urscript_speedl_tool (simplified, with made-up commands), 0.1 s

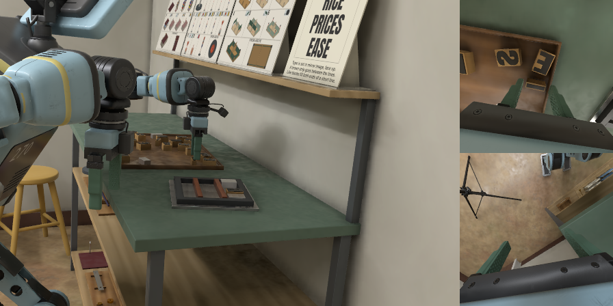R -202 292 904, 0 100 0, 5 0 100, 110. L -78 365 1596, 0 100 0, 19 0 -98, 52. Base. Camera 410, 2 22 98, 100 -8 0

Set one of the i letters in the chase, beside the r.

right: speedl(in_tool([0.000, 0.000, 0.000, 0.00, 0.00, 0.00]), a=5)
right: rq_move(0)
left: speedl(in_tool([0.000, -0.001, 0.018, 0.00, 0.00, 0.00]), a=5)
left: rq_move(135)
set_base([0.000, 0.000, 0.00])
